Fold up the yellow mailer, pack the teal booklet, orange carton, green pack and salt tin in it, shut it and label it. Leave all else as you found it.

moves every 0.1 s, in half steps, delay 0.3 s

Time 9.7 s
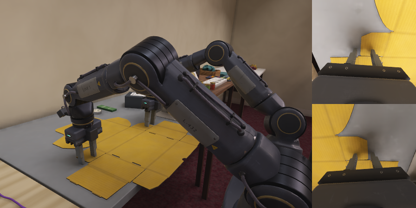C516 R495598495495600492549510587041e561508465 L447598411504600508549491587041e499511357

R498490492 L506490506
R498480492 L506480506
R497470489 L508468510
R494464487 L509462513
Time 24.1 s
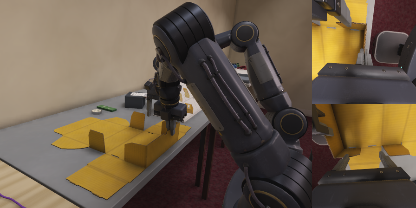C516 R506579469501600500413501549093e578492458 L518584442512597523587501452003e513497356

R418498552
R420512549
R436530538500500500500
R454542528
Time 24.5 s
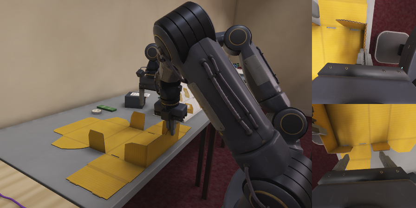C516 R495569476500600500413500549093e573496459 L518584441511597524587502452003e513497356

R477530514
hold
hold
hold
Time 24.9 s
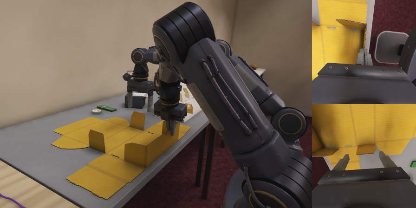C516 R482576484500600500413500549093e558509462 L518584441511597524587501452003e513497356

hold
hold
hold
R502500501
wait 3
R500524500
R499550502
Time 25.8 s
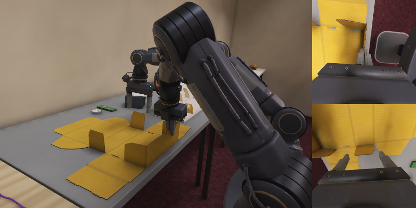C516 R482576484500600500413500549093e557510462 L518584441511597524587502452003e513497356

R499556502500498500500
R503544499
R514522492
R525502487
